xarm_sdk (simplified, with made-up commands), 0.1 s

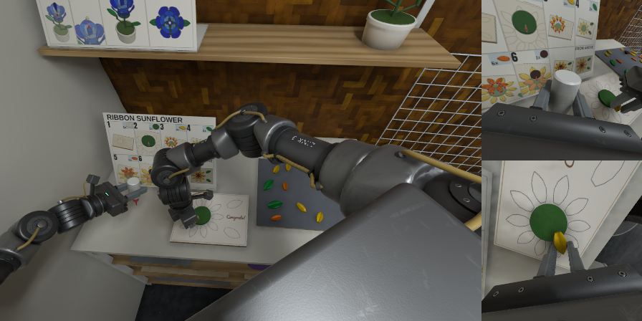R 470 -32 55, -1 -1 -100, -100 -6 1, 22. L 634 76 135, 35 -84 -42, -92 -38 0, 36. Base. Head -29 51. Camera 117 -37 775, 54 -31 -78, -49 -87 0
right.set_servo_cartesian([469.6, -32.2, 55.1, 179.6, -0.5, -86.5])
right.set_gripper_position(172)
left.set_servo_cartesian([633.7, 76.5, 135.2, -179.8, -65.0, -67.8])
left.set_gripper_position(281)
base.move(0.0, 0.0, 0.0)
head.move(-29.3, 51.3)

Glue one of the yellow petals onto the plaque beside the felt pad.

right.set_servo_cartesian([482.3, -6.9, 48.6, 179.9, -0.1, -86.9])
right.set_gripper_position(106)
left.set_servo_cartesian([633.5, 76.2, 135.5, -179.7, -65.0, -67.8])
left.set_gripper_position(209)
head.move(-29.2, 51.3)
